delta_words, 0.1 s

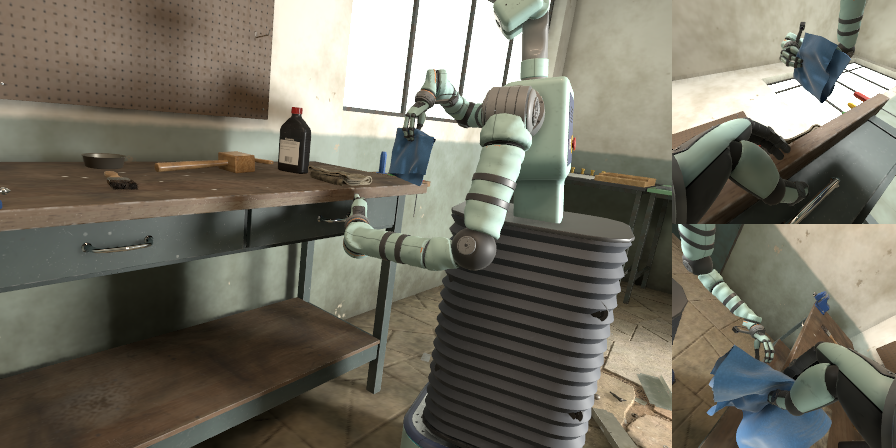R 241 38 1418, 0 100 0, -73 0 -68, 1, tips 13 31 104, 16 45 105, 4 45 105. L 87 263 1280, -5 36 93, 2 93 -36, 40, tips 13 -13 104, 18 -66 105, 4 -66 105. Base. Camera 1085, 2 23 97, 100 -9 0

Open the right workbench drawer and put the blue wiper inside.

R left 1 tipaway 0 close 1t502518493i500487495m500495497 L left 6 down 26 away 30 tipaway 9 tipleft 1t500500500i500500500m500500500 B500500500
